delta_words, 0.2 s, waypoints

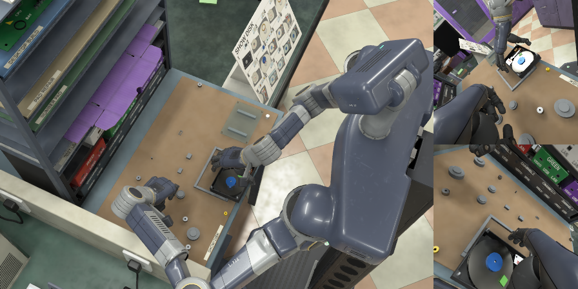R 90 1434 676, 13 99 -6, -88 14 45, 96, tips 15 -21 118, 21 114 119, 4 114 121, -13 115 117, -28 112 96. L -114 1376 556, 0 100 0, -58 0 -82, 10, tips 17 -29 106, 18 -65 107, 6 -43 74, -10 -40 66, -21 -39 60. Base. Camera 2359, 2 88 48, 100 -3 0

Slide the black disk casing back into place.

R right 1 down 7 tipaway 0t500500500i500500500m500499500r500500500l500500500 L tipaway 0t500500500i500500500m500500500r500500500l501500499 B500500500
